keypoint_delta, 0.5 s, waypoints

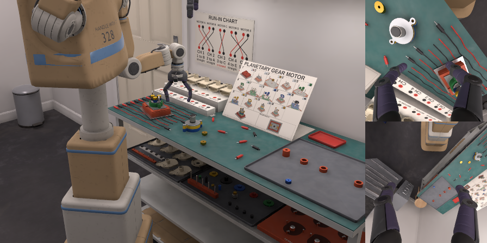R 28 170 1197, 0 100 0, 14 0 99, 126, tips 0 -74 146, 0 74 147. L -29 682 1836, 1 100 0, -100 1 6, 84, tips 0 50 146, 0 -50 147. Base. Camera 809, 0 40 92, 100 1 0

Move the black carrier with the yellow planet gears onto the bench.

R500500500500500500500500500 L383491634493499504501501499t500500500i500500500
